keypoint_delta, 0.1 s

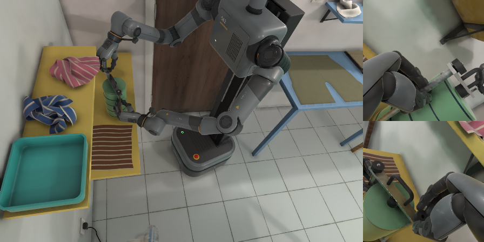R -240 776 800, -3 100 -4, -63 -5 -77, 18, tips 16 28 124, 25 62 124, 6 63 125, -14 43 56. L -181 878 688, -47 -1 88, 88 0 47, 0, tips 17 -42 123, 24 -53 124, 6 -51 123, -13 -55 120. Base. Camera 1026, 11 82 56, 99 -14 0

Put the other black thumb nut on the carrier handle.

R494500494490500489510501511t501511497i500496499m500495498r500500500 L500499500501500499501500499t505477490i498518491m500499501r500504498
